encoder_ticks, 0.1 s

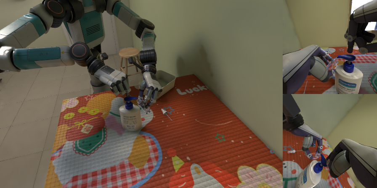R joints 40 78 -46 122 29 -48 61, 541 -331 947, 36 0 -93, 93 0 36, 0, tips 21 45 80, 18 50 119, 6 37 87, -9 31 78, -19 32 71. L joints 68 -2 -80 62 55 -25 50, 587 -290 889, -10 -64 -76, -88 42 -24, 21, tips 14 -29 121, 24 -65 123, 5 -66 122, -8 -29 64, -17 -31 56. Torso joints 378. Camera 834 -674 1319, -42 64 -64, 86 51 -6
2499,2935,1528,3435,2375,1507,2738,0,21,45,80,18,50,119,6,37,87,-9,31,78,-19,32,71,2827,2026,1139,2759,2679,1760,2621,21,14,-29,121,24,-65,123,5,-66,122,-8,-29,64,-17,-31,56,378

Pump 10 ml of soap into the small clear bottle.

2492,2931,1525,3431,2363,1512,2744,0,22,45,81,17,50,119,6,37,87,-8,31,78,-19,32,71,2826,2027,1139,2759,2681,1760,2619,6,16,-55,111,22,-52,119,5,-51,116,-8,-29,63,-16,-31,57,378
